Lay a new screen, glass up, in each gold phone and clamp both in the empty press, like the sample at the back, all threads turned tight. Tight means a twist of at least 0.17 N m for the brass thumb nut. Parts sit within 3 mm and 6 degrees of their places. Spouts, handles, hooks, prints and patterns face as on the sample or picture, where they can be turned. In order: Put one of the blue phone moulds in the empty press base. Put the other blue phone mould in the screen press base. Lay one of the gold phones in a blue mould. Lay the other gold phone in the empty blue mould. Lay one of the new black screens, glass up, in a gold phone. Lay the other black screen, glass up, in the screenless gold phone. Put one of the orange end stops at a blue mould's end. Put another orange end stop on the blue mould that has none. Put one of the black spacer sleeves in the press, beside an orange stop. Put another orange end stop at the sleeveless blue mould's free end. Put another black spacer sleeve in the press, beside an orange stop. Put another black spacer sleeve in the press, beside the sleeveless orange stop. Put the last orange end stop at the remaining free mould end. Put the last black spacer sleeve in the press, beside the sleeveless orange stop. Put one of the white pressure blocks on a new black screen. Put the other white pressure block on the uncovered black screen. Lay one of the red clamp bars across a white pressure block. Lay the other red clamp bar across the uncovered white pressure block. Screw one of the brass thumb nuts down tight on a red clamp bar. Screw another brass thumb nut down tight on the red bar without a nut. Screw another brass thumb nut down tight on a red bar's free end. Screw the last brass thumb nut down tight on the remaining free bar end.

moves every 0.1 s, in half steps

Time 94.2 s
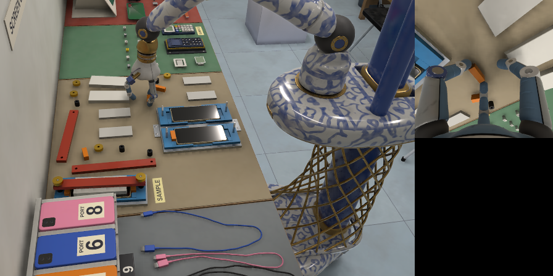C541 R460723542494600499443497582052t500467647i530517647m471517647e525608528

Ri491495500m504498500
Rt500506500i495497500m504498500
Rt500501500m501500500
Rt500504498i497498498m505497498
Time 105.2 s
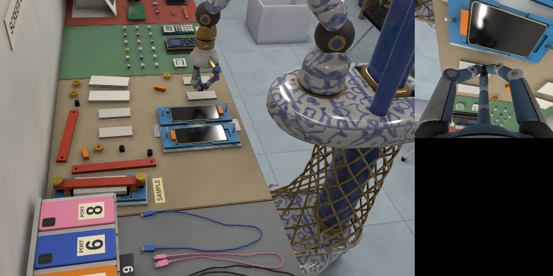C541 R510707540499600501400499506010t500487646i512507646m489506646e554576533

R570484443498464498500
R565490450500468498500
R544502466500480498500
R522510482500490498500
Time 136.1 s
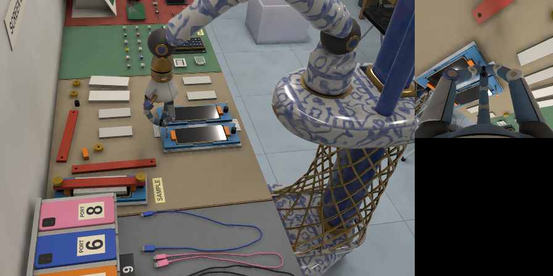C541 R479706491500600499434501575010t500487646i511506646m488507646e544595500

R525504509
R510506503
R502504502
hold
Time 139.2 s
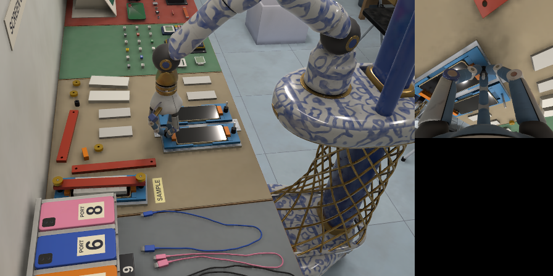C541 R483717492501600500435500576010t500487646i511506646m488506646e542599499

R500506500t500507497i491497496m511494494
R500504500t500502499i497499499m504498498
Rt500499500i501500500m499500500
Rt500499500m499500500
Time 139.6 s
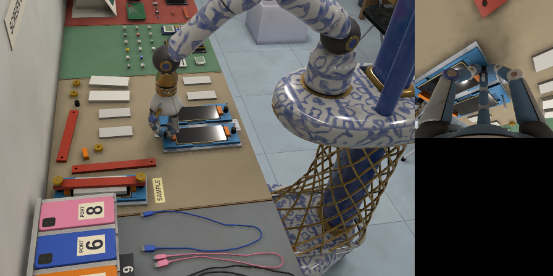C541 R483718492501600500435500576013t500486646i512507646m487507647e541600499

Rt500498500i501501500m499501500
Rt500498500i502501500m498501500
Rt500497499i503502499m497502499
hold
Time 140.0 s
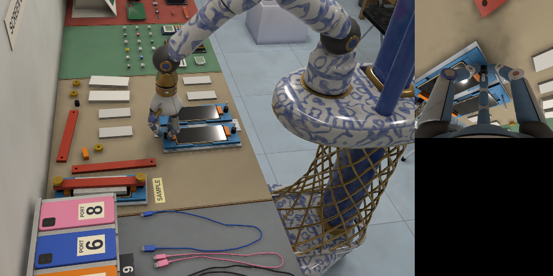C541 R483718492501600500435500576018t500483646i514508646m485508646e541600499

Rt500498500i503501500m498501500
Ri502501501
Rt500499501
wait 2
R502488500t500499500
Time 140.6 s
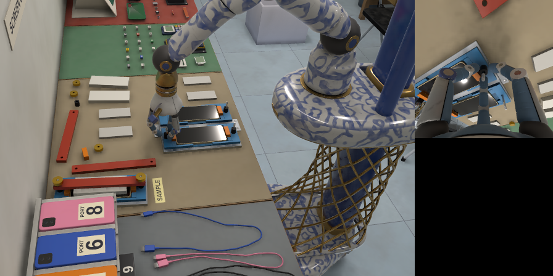C541 R483718492501600500435500576021t500482647i516509647m483509646e541599499

R500474500t500496500i502501500m498502500
R496460498t500491500i507504500m493504500
R489454491500498500500t500487500i512507500m488507500
R467470469498494502500t500487500i512507500m488507500
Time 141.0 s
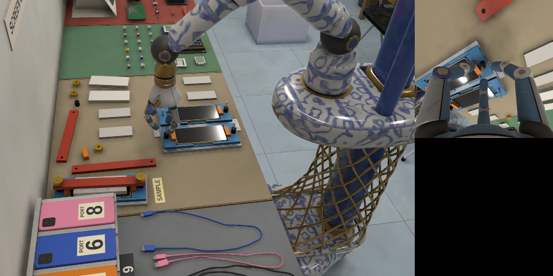C541 R481709491500600500434500575040t500471647i524514647m476514646e544596499

R443490448498488504500
R430510439499486506500i505503500
R428524434499486506500
R434530439497486506500
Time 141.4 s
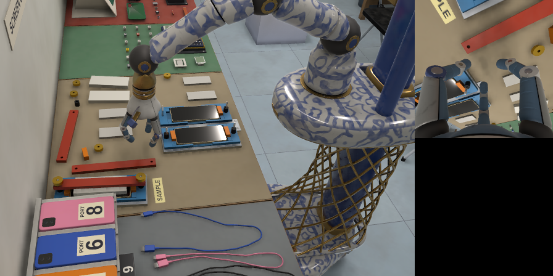C541 R466712477497600499426499568054t500465647i530517647m470517646e538607495

R441530446497486508500
R459528464497490506500
R480526480498494504500
R493518493
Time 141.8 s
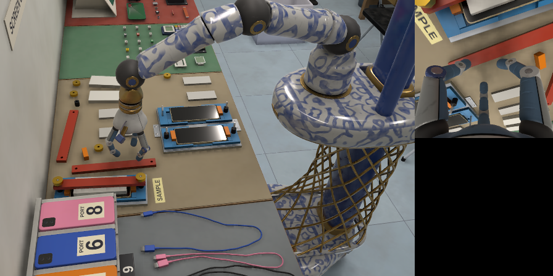C541 R459718470495600497422498563054t500465647i531518647m470517646e532620493

hold
hold
hold
B502500500
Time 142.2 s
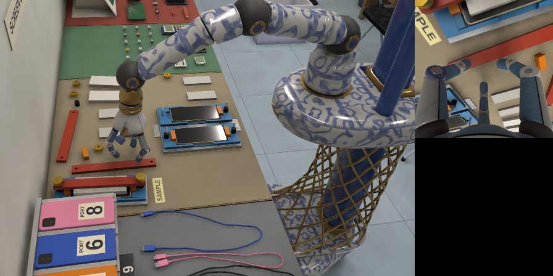C541 R459718470494600497422497563054t500465647i531518647m470517646e532620493

B507498500
R498500500 B515496500
B523494500
B529492500
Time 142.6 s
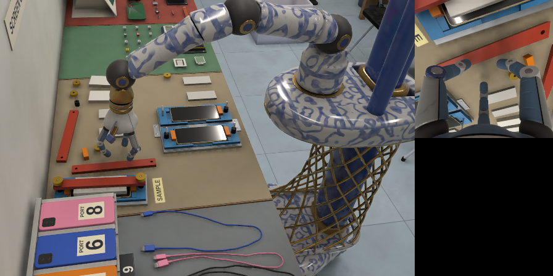C541 R451718470494600497422497563054t500465647i531518647m470517646e526620493

B534491500
B536491500
B536491500
B535491500
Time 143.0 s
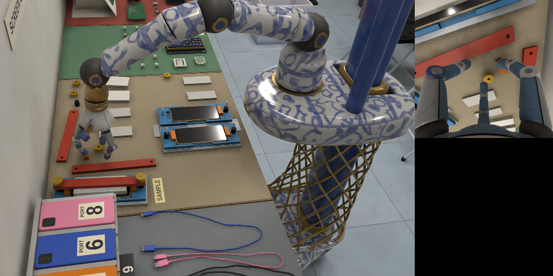C541 R434719471494600497422497563054t500465647i531518647m470517646e510621494

B533491500
B528493500
B521495500
B513497500
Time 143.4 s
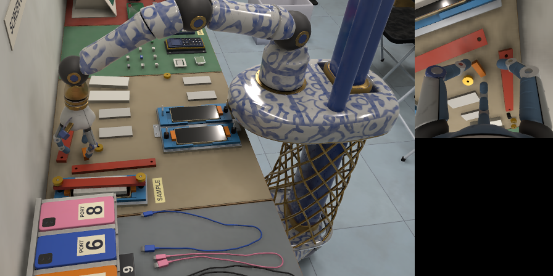C541 R423719472494600497422498563054t500465647i531518647m470517646e497621495

B506498500
hold
hold
hold
hold
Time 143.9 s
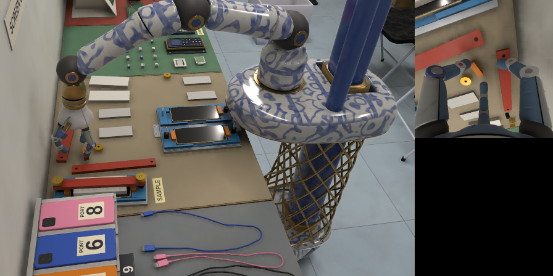C541 R422718472494600497422497563054t500465647i531518647m470517646e496621495

R502506500
R504514500
R504518500502500500500
R502516500
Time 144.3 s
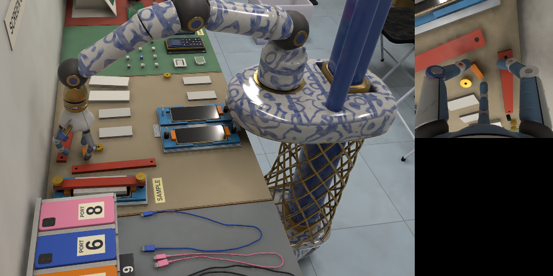C541 R422721472494600498422497563054t500465647i531518647m470517646e495622495

R500514500
R500510500
R500506500
hold
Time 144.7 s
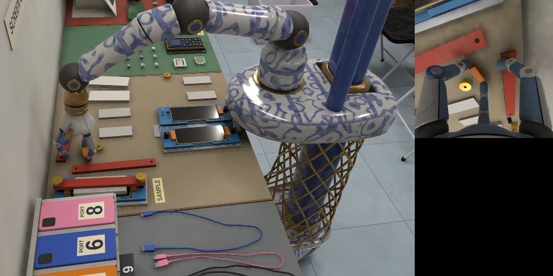C541 R423723472494600498422497563054t500465647i530517646m470517646e495623495

hold
Rt500503500i498499500m502499500
Rt500508500i493496500m507496500
Rt500502500i497499500m503499500
Rt500504499i494497499m506497499
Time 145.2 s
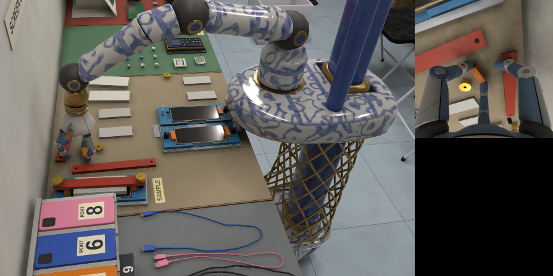C541 R422724472494600498422497563046t500469647i527516647m473516647e495623495

Rt500500499i497499500m499500500
Ri496498500m499500500
Rt500501500i499499500m502498500
Rt500504499i496497498m507496498
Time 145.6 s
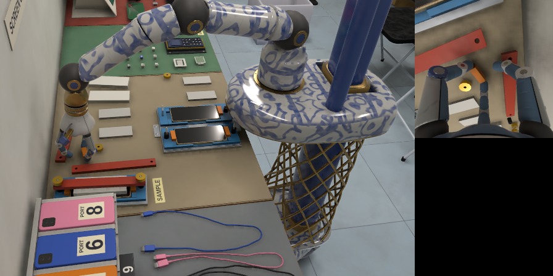C541 R422724472494600498422497563043t500469646i523514646m473516647e495623495

hold
Rt500505499m505496498
Rm503495499
hold
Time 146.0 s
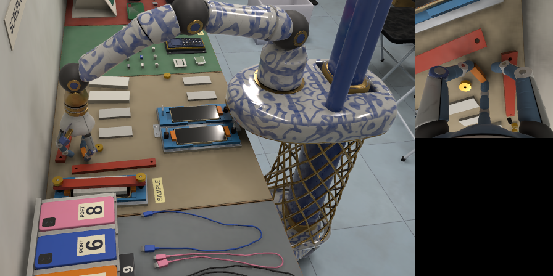C541 R422724472494600498422497563038t500470646i520511645m476516646e495623495

hold
R502488500
R506476505
R520472516
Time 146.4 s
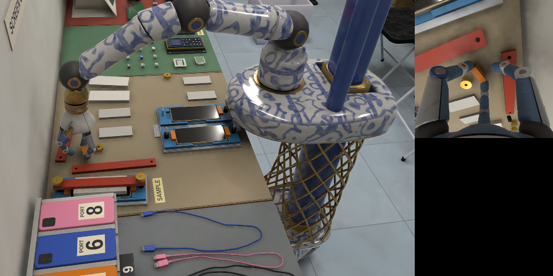C541 R423721472494600498422497563038t500470646i520511644m475516647e496621495

R539476530
R556478542
R565482549500496498500m503494498
R560486546500474498500
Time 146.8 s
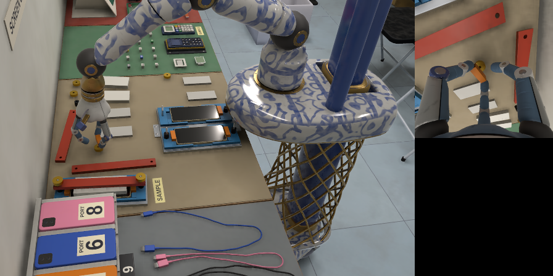C541 R434716481494600497422497562038t500470646i520511644m475516647e502606498

R550488539500448500500
R547488535500434500500
R545490535502432498500
R545490535502430498500
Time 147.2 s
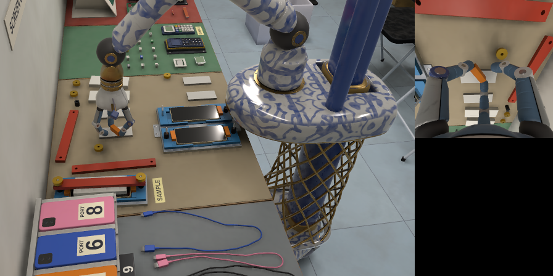C541 R445714489495600495402496521039t500470646i520511644m475515646e505596507

R543490532500428500500
R543490532500430500500
R545490535500430498500
R545488535502428498500
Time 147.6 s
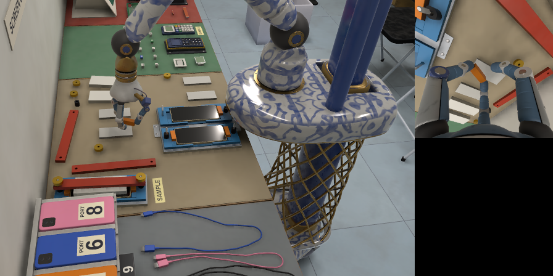C541 R453712496497600493404496474039t500470646i520511644m475515646e508589518

R543488532502430500500
R545490533500430500500
R545490533500430498500
R543490532502430498500
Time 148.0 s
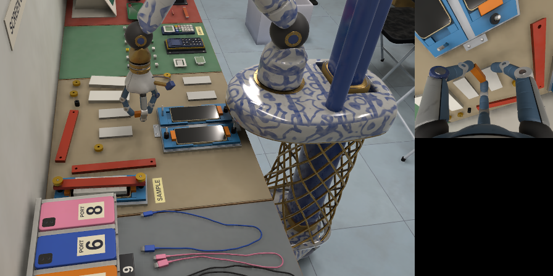C541 R464709504501600493436496423039t500470646i520511644m475515646e512584527

R545490533502428498500
R545490533502428500500m503494499
R545490533502430500500
R545490533502430498500
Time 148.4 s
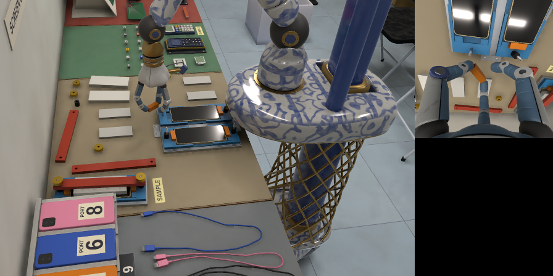C541 R473708511503600496479496402039t500470646i520511644m475515646e517580534

R545490533502430498500
R545492533500430498500
R543500530500432498500
R530522519502436500500
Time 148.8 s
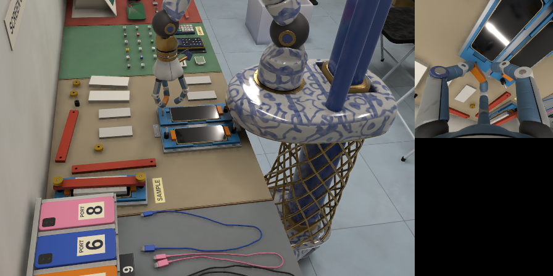C541 R484706519506600499538497408039t500470646i520511644m474515647e523576540

R515542510502446500500
R506546503502468498500
R502538500
R500520500
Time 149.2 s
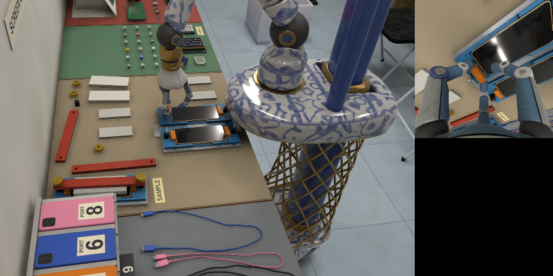C541 R486715520506600502561498421039t500470646i520511644m474515647e516581540

R500506500
hold
hold
R496506502498494498500
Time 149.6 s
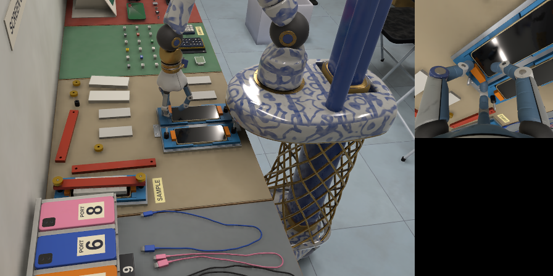C541 R486716520506600502561498421039t500470646i520511644m474515647e515581540

R494510503496490496500
R496510504498492496500
R500506500
R500504498
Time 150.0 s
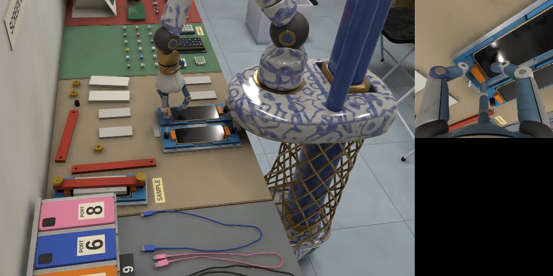C541 R485718521508600501565495424039t500470646i520511644m474515647e513584542

R500504500
R502502502
R504502500
R504502500
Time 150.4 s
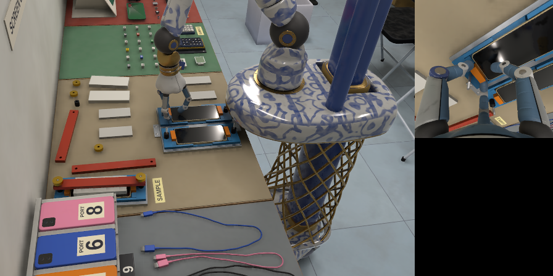C541 R486719521508600501565495424039t500470646i520511644m474515647e513584541

R502504500
R500504500
R500504500
hold
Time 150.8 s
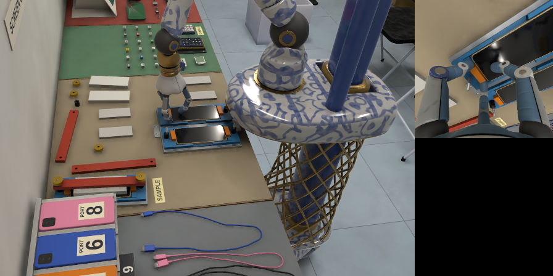C541 R486719521508600501565495424039t500470646i520511644m474515647e512584541

R500502500
hold
hold
R500500500
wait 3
Rt500503499m503497499
Rt500501500m500499500
Rt500499500i501500500m499500500
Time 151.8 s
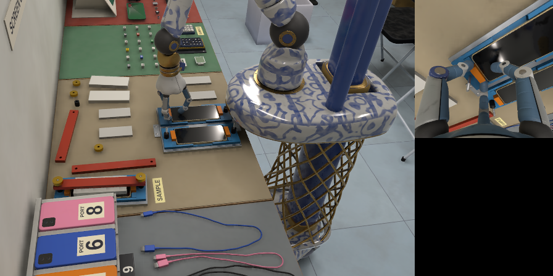C541 R486719521508600501565495424039t500470646i520511644m474515647e512584541

Rt500498500i502501500m498501500
Rt500498500i503502500m498501500
Rt500497500i503502500m497501500
Rm497501500
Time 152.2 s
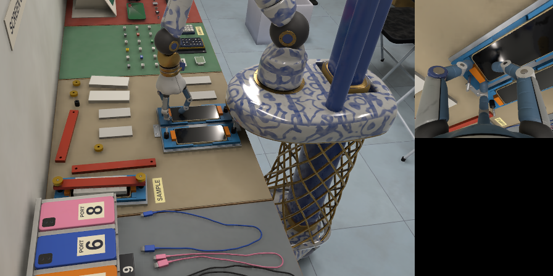C541 R486719521508600501565495424044t500468646i522513644m473516647e512584541

Rm497501500
R500496500t500498500m498501500
R500486500m498501500
R490476503t500501500i503502501m500501500
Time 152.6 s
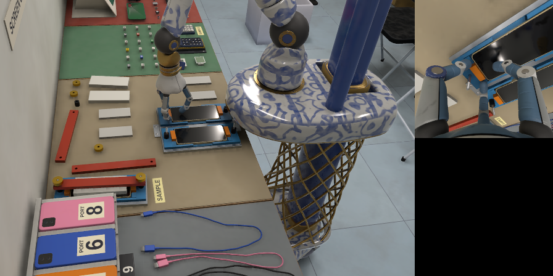C541 R486718521508600501565495424048t500465646i523513645m470517647e513583541

R467474507500502500500i504503501m501500500
R439478510500504502500i505503502
R414488513500508504500
R400494514500510504500t500504500i498499501m503498500
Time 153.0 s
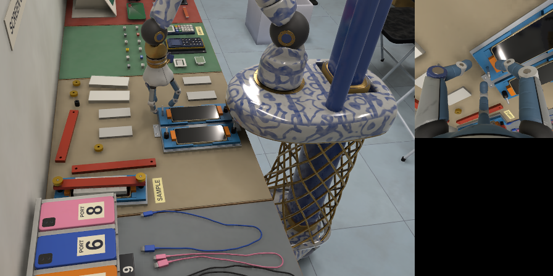C541 R473714522507600501563496422050t500467646i528516646m471517647e512585545

R394500517500510504500t500509500i492495500m508495500
R394502517499510506500t500512500i490494500m510494500
R392502517501510506500t500503500i498499500m503499500
R392502517501508506500t500507497i490494496m510495496
